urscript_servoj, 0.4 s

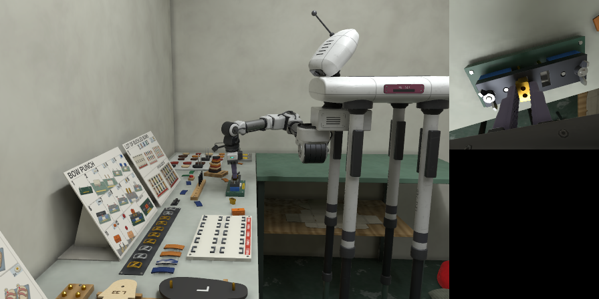R joints 85 103 -84 128 -79 95 -137, 573 -154 81, -8 -13 -99, 0 -99 13, 17. Torso joints 551. Base. Camera 481 1518 516, 8 -98 -18, -100 -8 -1
servoj([1.4849, 1.7925, -1.4670, 2.2339, -1.3731, 1.6652, -2.3869])
rq_move(216)
set_torso([0.551])
set_base([0.000, 0.000, 0.0000])

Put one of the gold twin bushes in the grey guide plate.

servoj([1.5079, 1.7694, -1.4622, 2.2404, -1.3802, 1.6414, -2.3998])
rq_move(255)
set_base([0.000, 0.000, 0.0002])
